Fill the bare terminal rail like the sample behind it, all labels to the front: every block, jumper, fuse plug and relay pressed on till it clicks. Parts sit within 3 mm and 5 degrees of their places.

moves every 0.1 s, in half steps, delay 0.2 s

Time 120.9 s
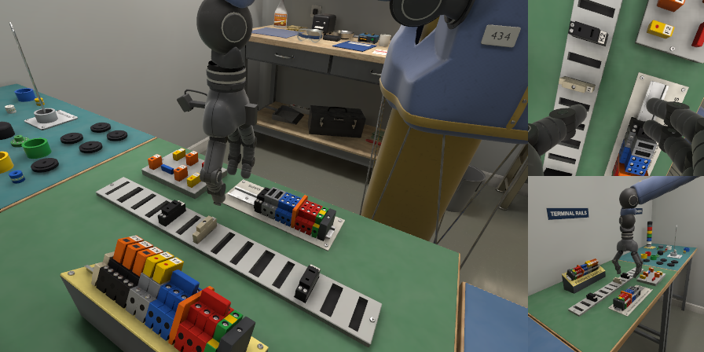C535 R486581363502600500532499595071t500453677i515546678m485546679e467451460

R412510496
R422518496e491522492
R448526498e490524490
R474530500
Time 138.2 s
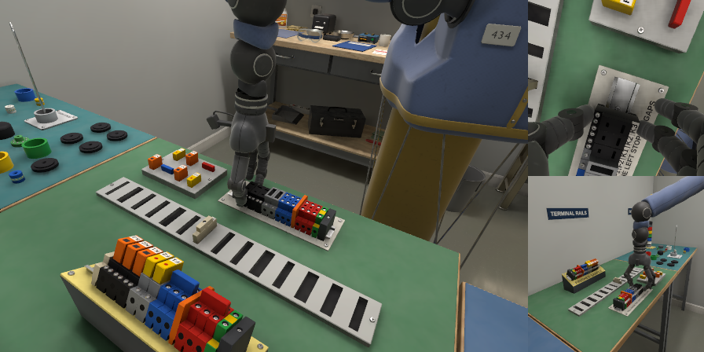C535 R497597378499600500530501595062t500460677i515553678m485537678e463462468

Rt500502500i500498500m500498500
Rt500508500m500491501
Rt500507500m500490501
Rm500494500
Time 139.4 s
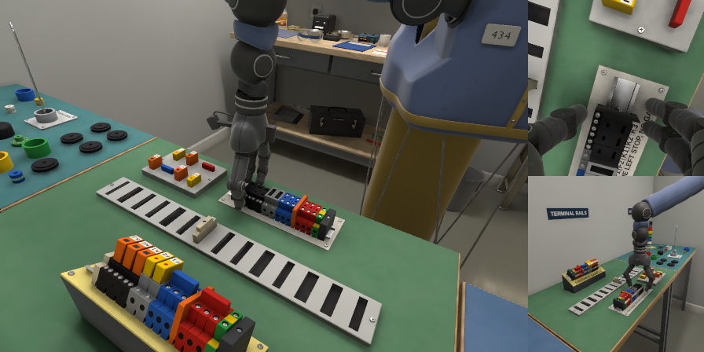C535 R497597378499600500530501595069t500454677i515545678m485545678e463462468

R499462496500502497500
R496462488
R485472471500502500500
R479486458
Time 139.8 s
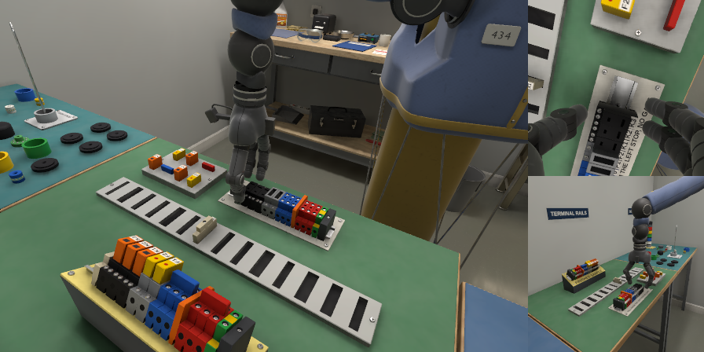C535 R496592378500600500531500595069t500454677i515545678m485545678e464461470

R480500459
R485506471
R492510486
R499512496
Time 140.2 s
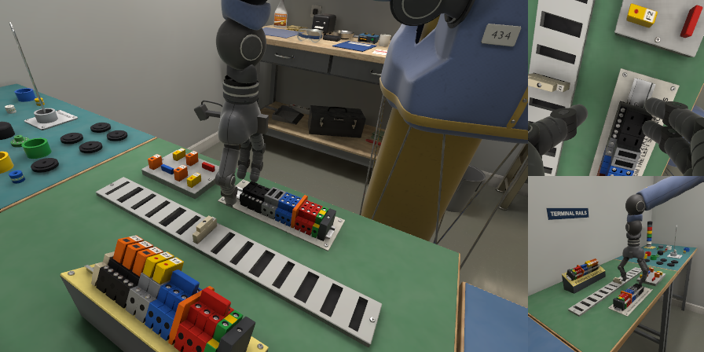C535 R492589370500600500532500595068t500454677i515545678m485545678e465456463

R501518502
R501524502m500497501
R501526502
R501526502
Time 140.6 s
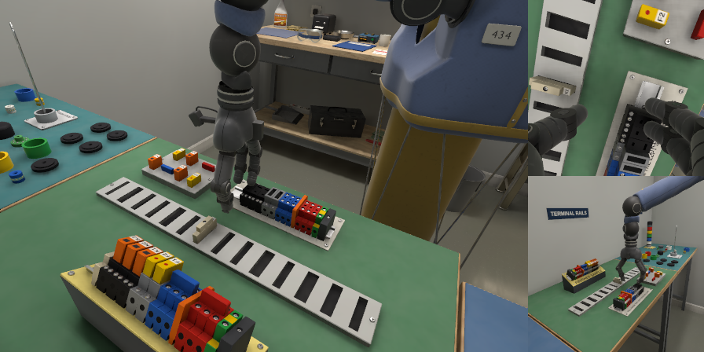C535 R491591368501600501532498595069t500454677i515545678m485546677e465455460

R501526502m500496504
Rm500495505
Rm500494505
hold
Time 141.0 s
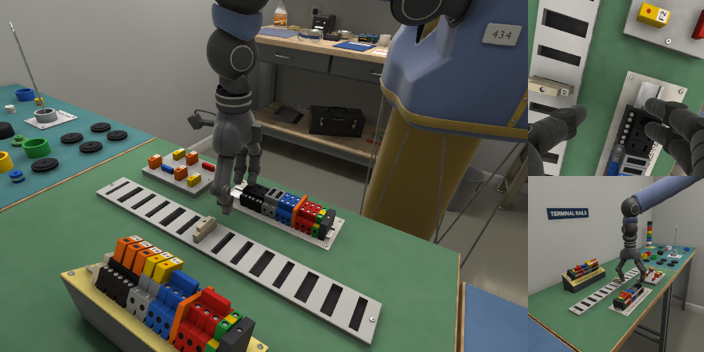C535 R491592368503600503532496595070t500454677i515545678m485547675e466454458

R501518502t500499500i500502500m500495505
R499486498
R492450493
R473438470m500498500
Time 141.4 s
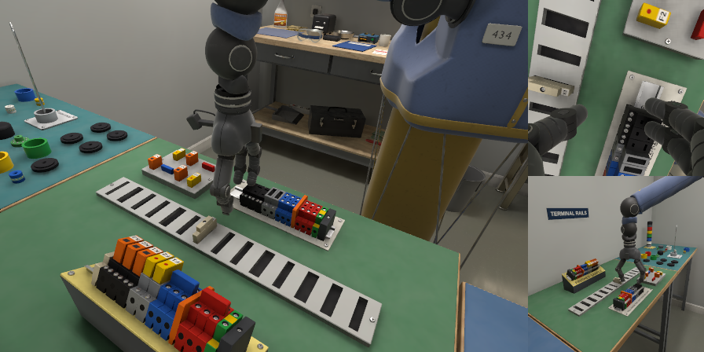C535 R491591368503600504532495595070t500454677i515545678m485547677e466454457

R455448444m500502498
R444480427
R445508429m500503498
R460528450
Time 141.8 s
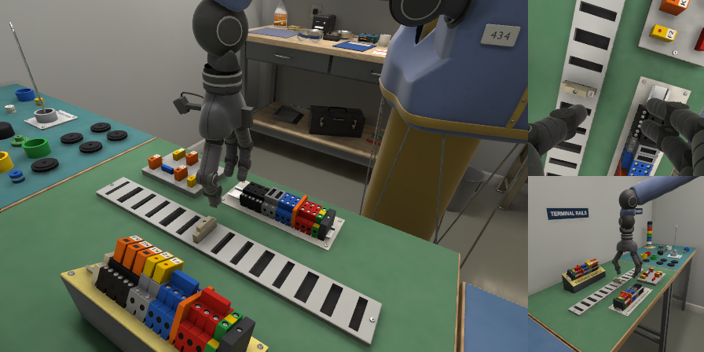C535 R485582361501600500532499595069t500453677i515546678m485543680e468449457

R478536476
R493524495
hold
hold
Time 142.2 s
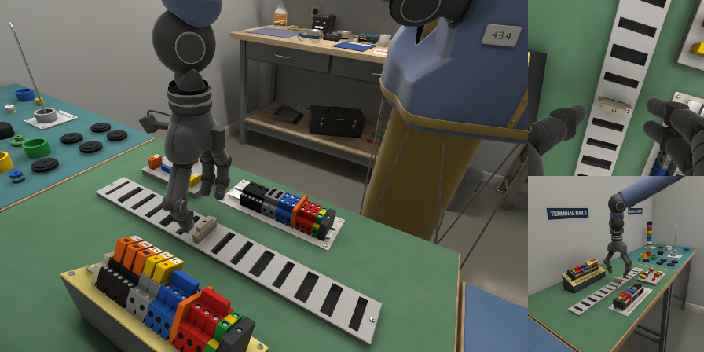C535 R476587350501600501532499595071t500453677i515546678m485546678e469448445

hold
hold
R503518500
R501538502500498500500
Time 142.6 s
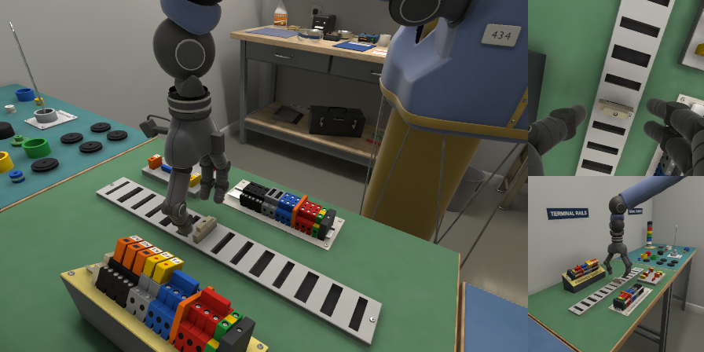C535 R476588350500600500532500595071t500453677i515546678m485546678e469448445

R501544502
R501536502e493526485
R504520502500500500500e494520492
hold
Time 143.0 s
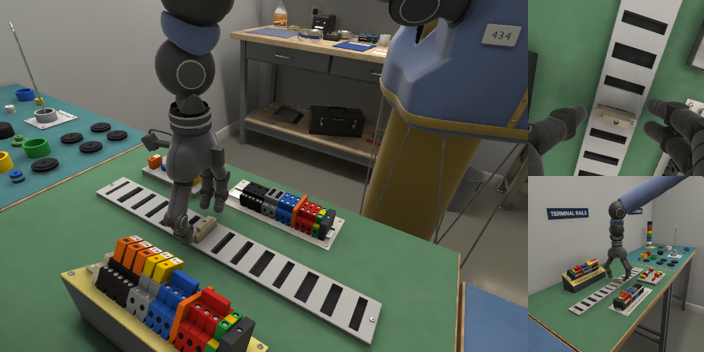C535 R476595349500600500531500595071t500453677i515546678m485546678e468451442

hold
hold
hold
hold
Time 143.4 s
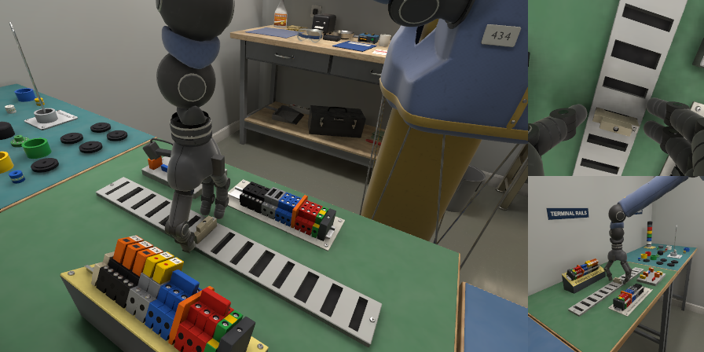C535 R476598349501600500531500595071t500453677i515546678m485546678e468453442

Rt500511500i500512500m500486500
hold
hold
hold
Rt500505499m500494499
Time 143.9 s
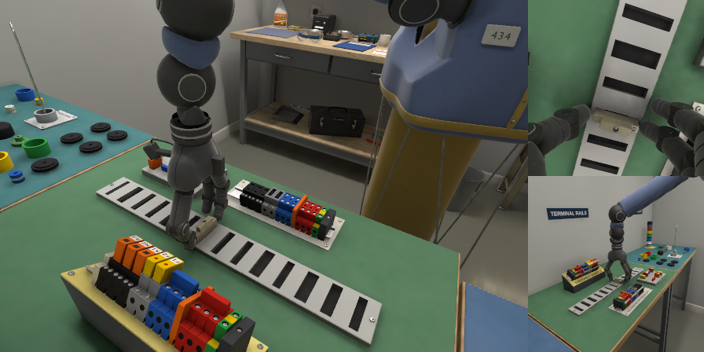C535 R476598349501600500531500595063t500460677i515554679m485538678e468453442

Rt500507499m500491499
Rt500509498m500489498
Rt500510498m500486498
Rt500511497m500484497
Rt500511497m500482496
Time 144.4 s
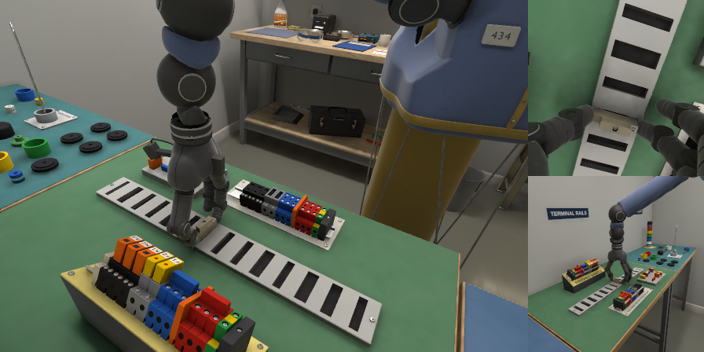C535 R476598349501600500531500595061t500463677i515558678m485535679e468453442

hold
hold
R503480500
R504458505
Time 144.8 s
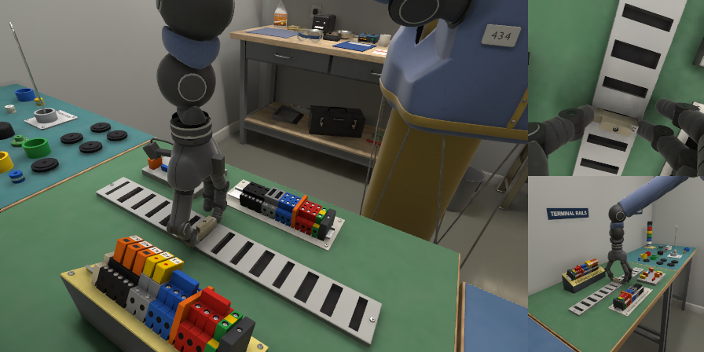C535 R476598349501600500531500595060t500463676i515558678m485535679e468453442

R513438520
R523428538t500501500m500496498
R532442556m500494498
R539464571t500502501m500492497
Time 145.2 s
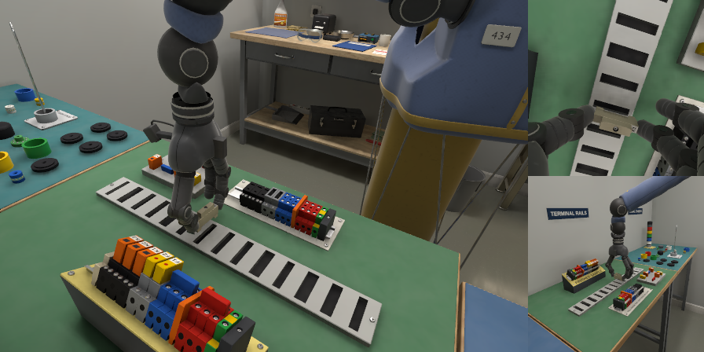C535 R477589352500600500531500595060t500463676i515558678m485535679e468450446

R540486576t500505500m500489497
R539498574503498500500t500508500m500488497
R539512571t500511498m500487497
R541530570
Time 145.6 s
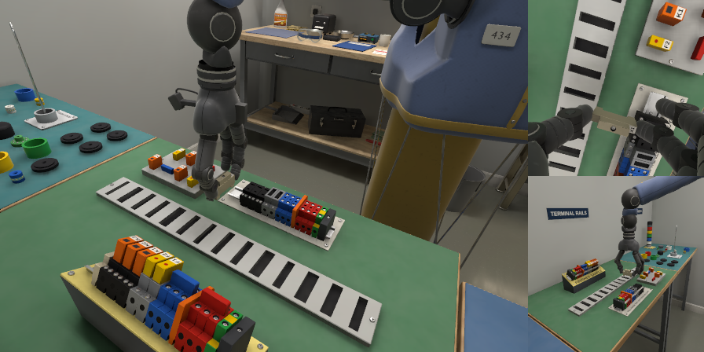C535 R485582366500600499531501595062t500461678i515558678m485534678e467452463

R533546561
R522552537t500504498m500498501e486552521
R510542515t500505497m500496501
R505522503t500506496m500494501
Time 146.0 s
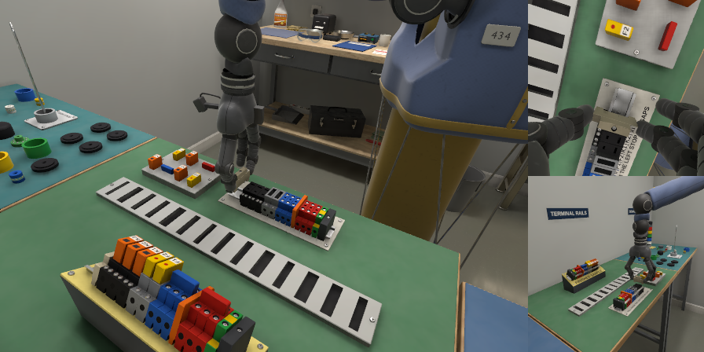C535 R492590380500600500530500595061t500462678i515558678m485534678e464460475

R504504502t500507496m500490499
Rm500486498
Rt500507500m500483495
hold
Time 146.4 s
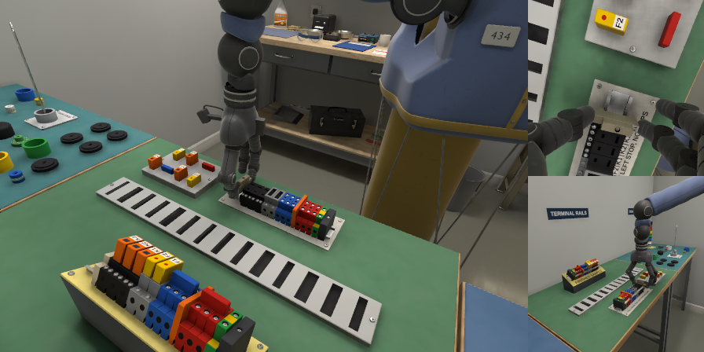C535 R492595381500600501531499595061t500464675i515558678m485536680e463465475

hold
R503498497505500496500t500502501m500498499
R503500495509500492500t500505501m500498499e499488467
R504502492511500491500t500507501m500497498e504470453
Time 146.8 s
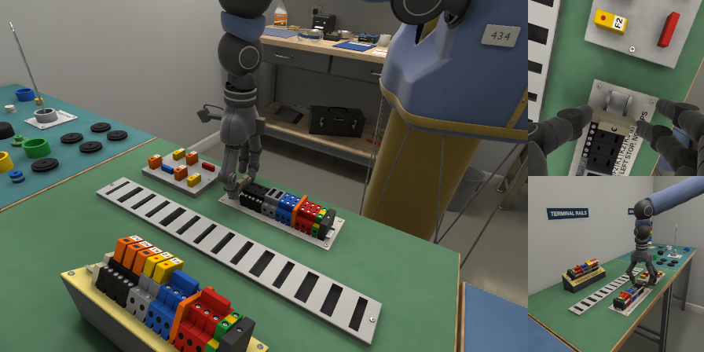C535 R492595381501600501531499595062t500462676i515558678m485533679e463465475

R505502493t500510499m500494497e507468464
R506502498t500510498m500490497e505480481
R507504502t500509497m500486497
R504504502
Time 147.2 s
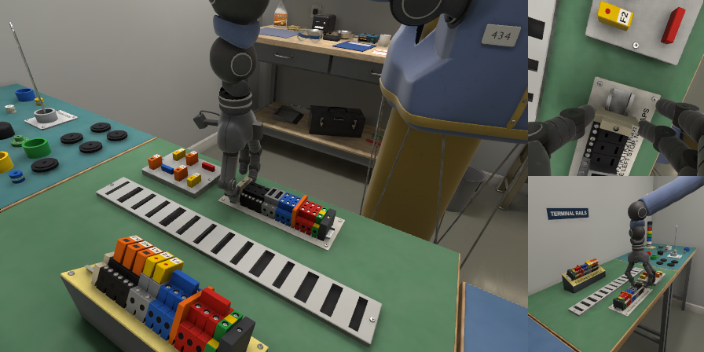C535 R493596379505600507530492595061t500464678i515558678m485537678e464459466

R504506502
R504504502502498499500t500500499m500495500
Rm500493501
R504498502500500500500t500501499m500490501
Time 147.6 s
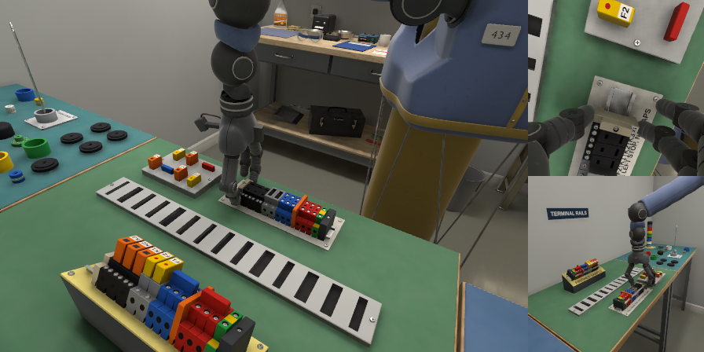C535 R493597379505600507530492595060t500464677i515558678m485536678e464458465

Rt500503499m500487500
Rt500504499m500484498
Rt500494500i500487500m500503500
Rt500489500m500511499
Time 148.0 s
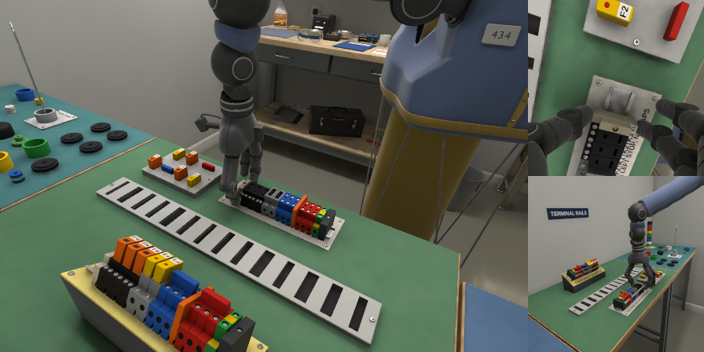C535 R493597380506600507530492595062t500462676i515558678m485534680e464458465

Rt500485499m500519498
Rt500493500m500519498
Rt500501500m500505499
Rm500496500
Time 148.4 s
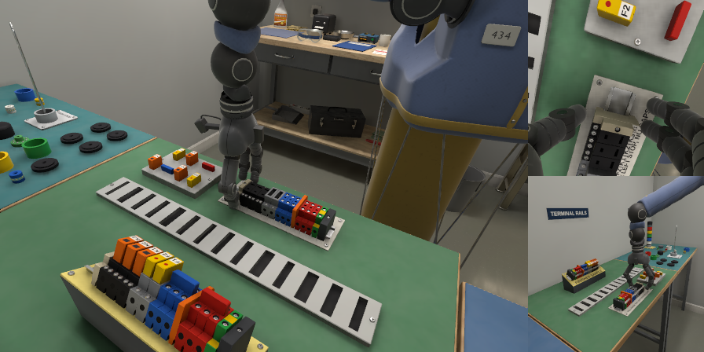C535 R493597379506600507530491595074t500450676i515546678m485546679e464458465

Rm500492500
hold
hold
hold
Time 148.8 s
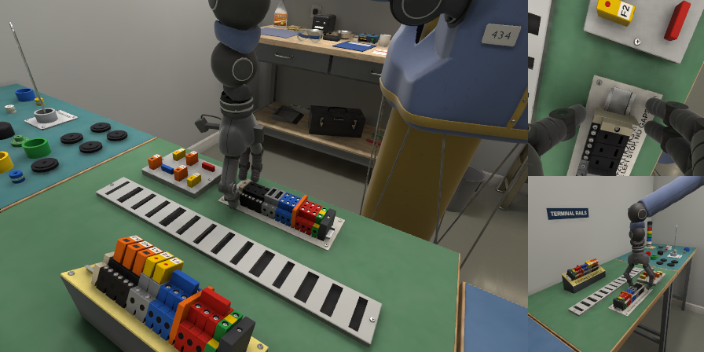C535 R493597379506600507530492595070t500453676i515545678m485546679e464458465

hold
hold
hold
R503496503
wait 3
R503482500497502503500t500501501i500499500
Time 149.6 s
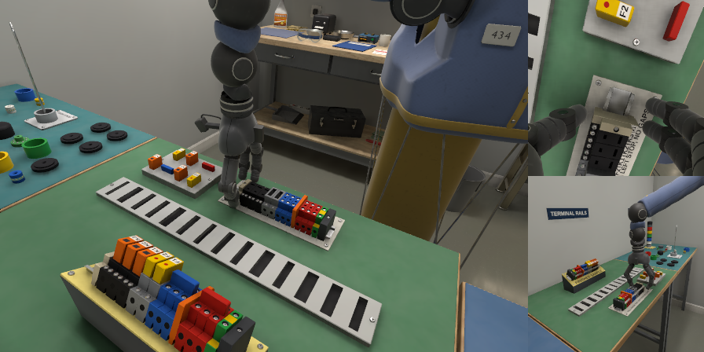C535 R493597380506600507530492595069t500453676i515545678m485545678e464458465

R503466500492502506500
R500456497491502508500t500501500
R495456491491504508500
R487470474
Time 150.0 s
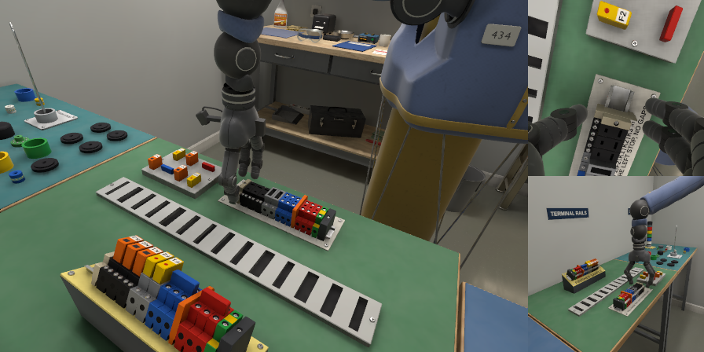C535 R493593379503600503531496595068t500454677i515545678m485545678e465458469

R479486461498500501500
R480500459
R486506470
R494510487
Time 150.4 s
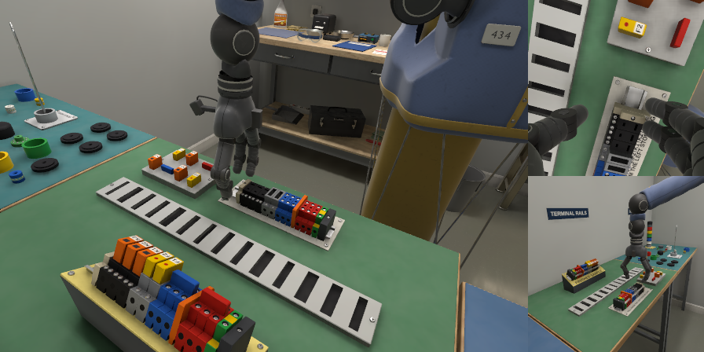C535 R490588373501600500532500595068t500454677i515545678m485545678e466455469

R499512498
R501516502
R501522502
R501524502m500499501
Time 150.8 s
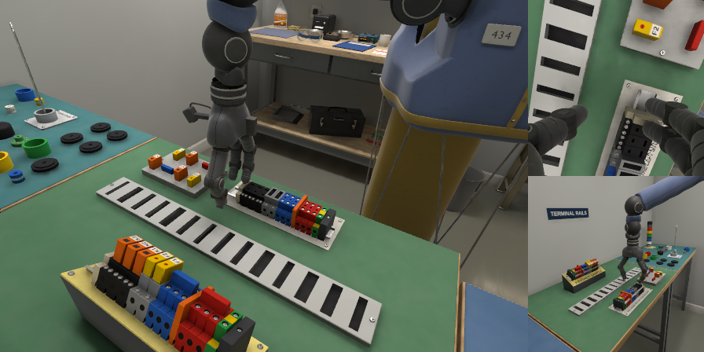C535 R488590370501600501532499595068t500454677i515545678m485545677e466454464

R501526502
Rm500498503
Rm500498504
Rm500497505
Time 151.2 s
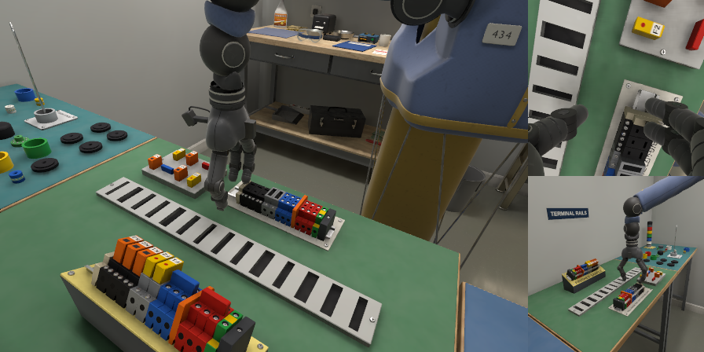C535 R488591370503600503532496595068t500454677i515545678m485546675e466454461

hold
R503514503t500504500i500495499m500495504
R501482507491504505500t500512500i500488500m500488503
R497448515491506505500t500512500i500488500m500488502
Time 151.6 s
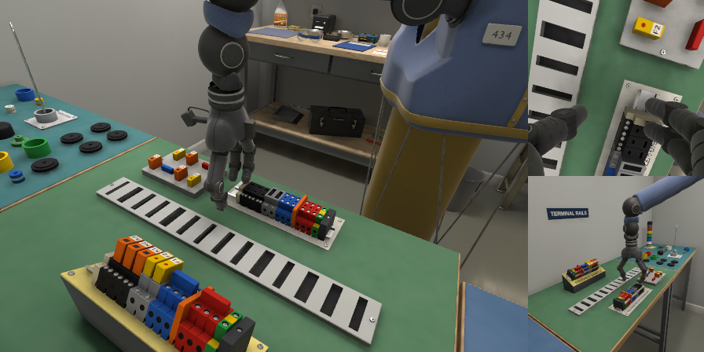C535 R488591370503600504532495595068t500454677i515545678m485546676e466453460

R491440530494508505500t500512500i500488500m500487500e514472566
R485452545495508504500t500512500i500488500m500487499e528442552
R481466553500508503500t500512500i500488500m500487499e535426541
R470478565500510500500t500511500i500488500m500487500e546414538
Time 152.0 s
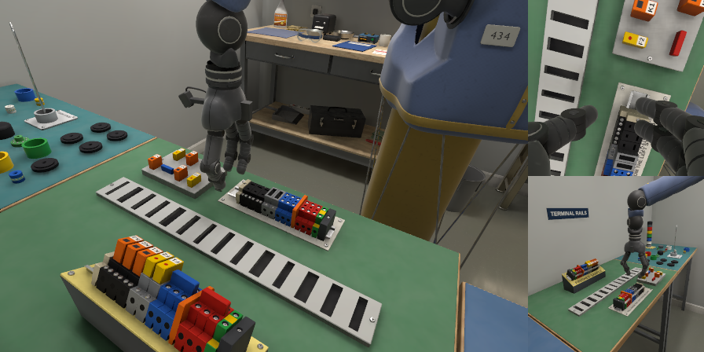C535 R486583374501600500536499593042t500468677i515531678m485533679e467451469

R459492584500514500500t500507498i500494499m500494499e554408539
R453506594500516500500t500501500i500499500m500499500e543440553
R455518595500514500500t500504499i500496499m500496499e524480555
R468534569500512500500t500519493i500485495m500484495
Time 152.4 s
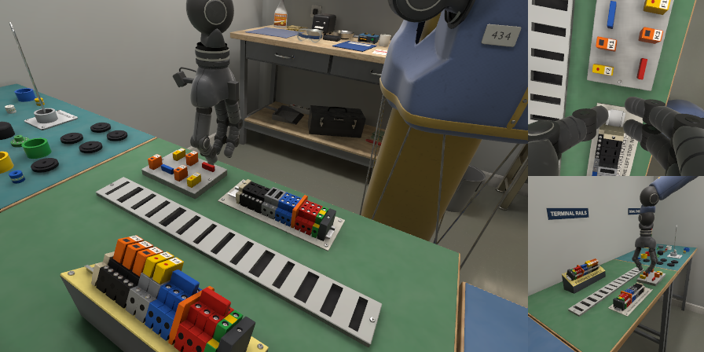C535 R478580389501600500544500590017t500480676i515520678m485520678e477433478

R483542537501510502500t500501500i500498500m500497500
R496532514t500511496i500490497m500491497
R501512504t500490504i500506503m500506503
Ri500505502
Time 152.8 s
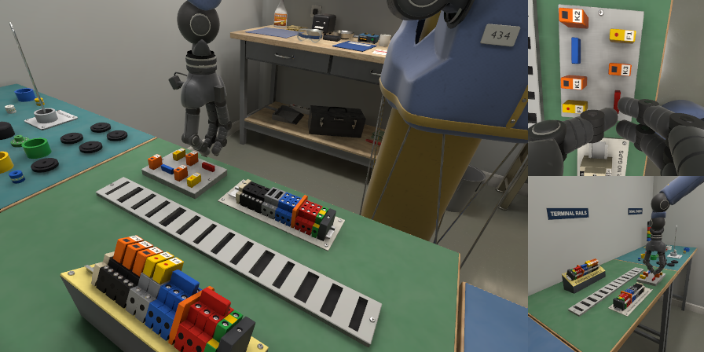C535 R472588401502600500551500586001t500488673i515512676m485512676e479432487

hold
hold
R503510500
R503526500
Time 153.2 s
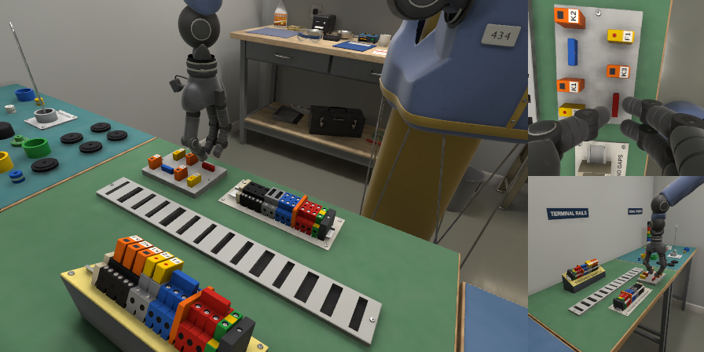C535 R472588402501600500551500586013t500481676i515517678m485517678e479432487

R501534502
R501532502
R503520500
hold
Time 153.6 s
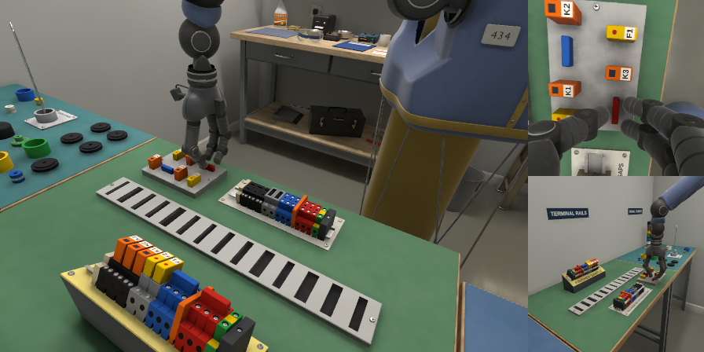C535 R472594402501600500551499586014t500481676i515517678m485517678e476436485

R504498502
hold
Rt500501500i500498500m500498500
Rt500504500i500495500m500495500
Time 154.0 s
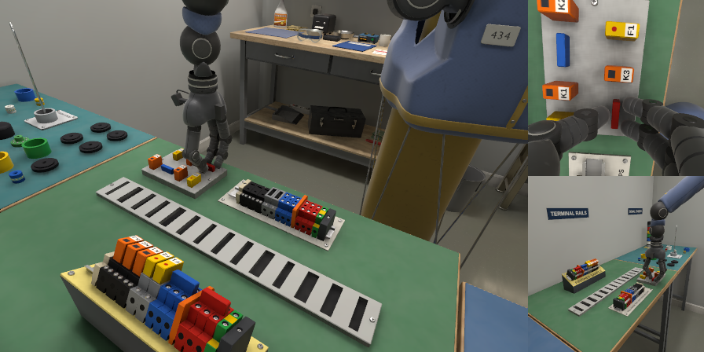C535 R472596402501600500551499586014t500481676i515517678m485517678e475438485

hold
Rt500504500i500495500m500495500
Rt500499500i500495500m500494500
Rt500503499i500498499m500497499
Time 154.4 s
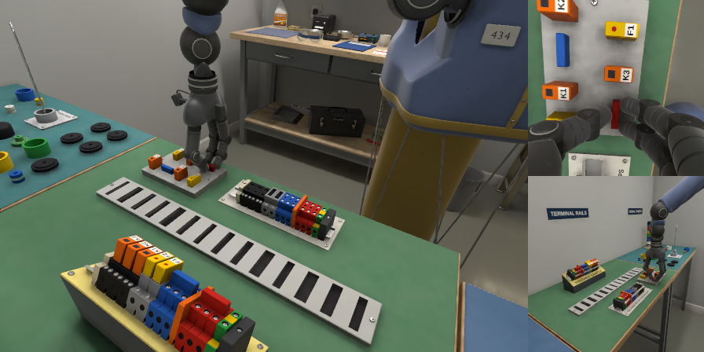C535 R472596402501600500551499586007t500484677i515514678m485513678e475438485

Rt500507497i500495498m500495498
Rt500513495i500493496m500493496
hold
R502484499t500512495i500492496m500491496
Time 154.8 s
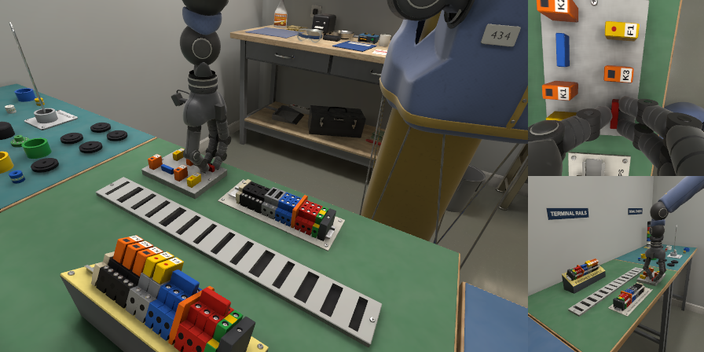C535 R472596402501600500551499586005t500484676i515512678m485512678e475438485

R502466499
R512444493
R527428483
R548434467
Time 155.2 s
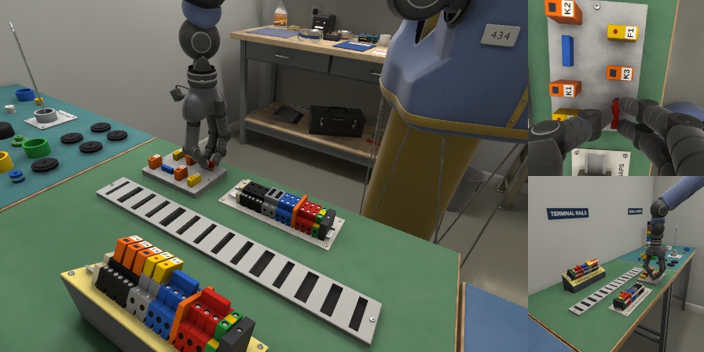C535 R472592401501600500551499586004t500485676i515512678m485512678e476436485

R564448452e502488470
R573470444502500499500e489502455
R578482440e483510444
R581492441e481514438
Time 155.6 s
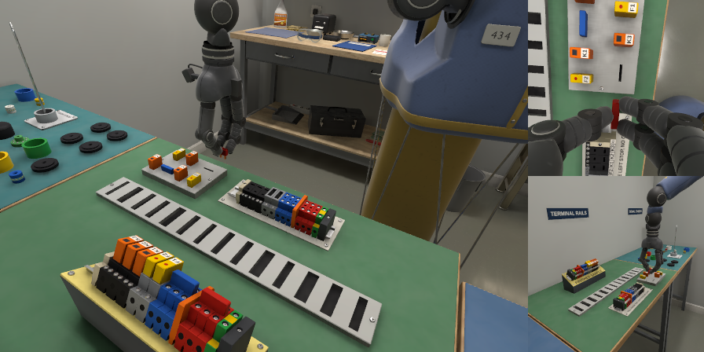C535 R483580393500600500551500586004t500485676i515512678m485512678e479430483

R583494441e485512430
R583496441500502497500e490508423
R582496439e496500416
R582498439
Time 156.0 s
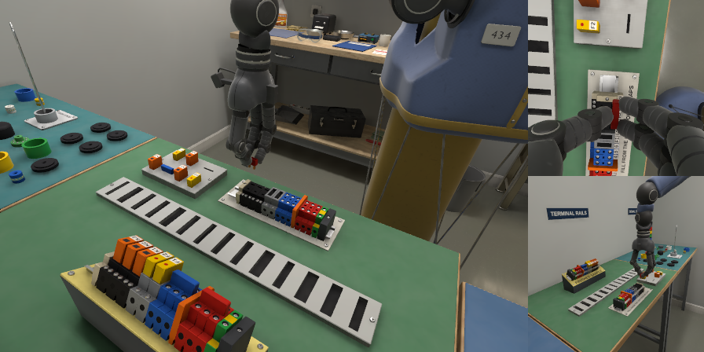C535 R500578380500600501551499586004t500485676i515512678m485512678e477431469

R581500438
R579504442500500497500
R576508444
R560516457
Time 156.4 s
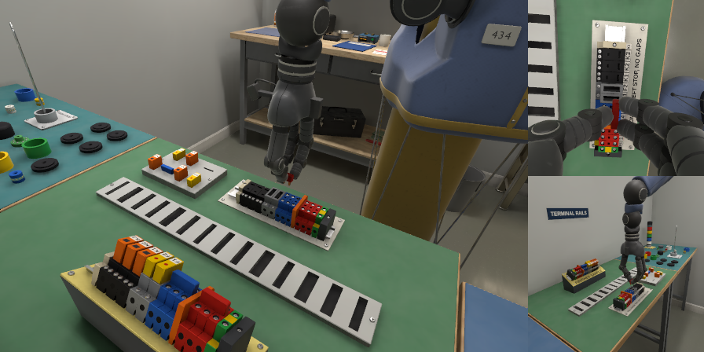C535 R517579368501600502552498585004t500485676i515512678m485512678e479428448

R539524472
R517518489
R506506498
hold
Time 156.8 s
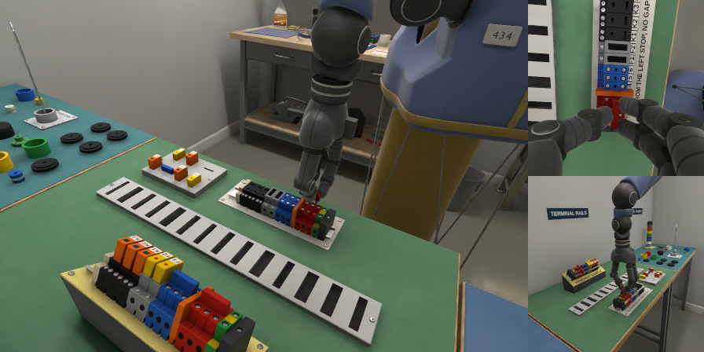C535 R528583360501600503552497585004t500485676i515512678m485512678e483426429

hold
R503498500
R503502500499500498500
R501504502
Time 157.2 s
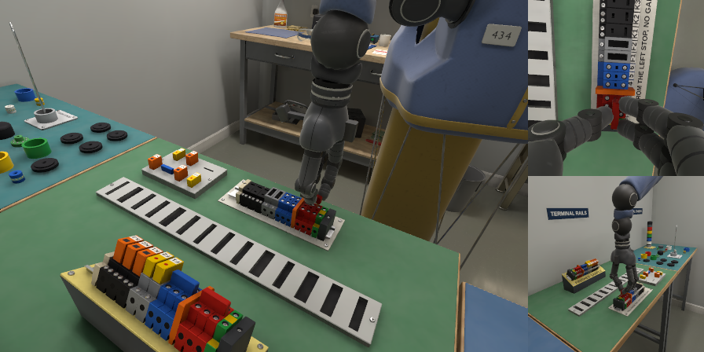C535 R528584359502600502552497585004t500485676i515512678m485512678e483427429

R501504502
R501502502
R503502500
R503502500
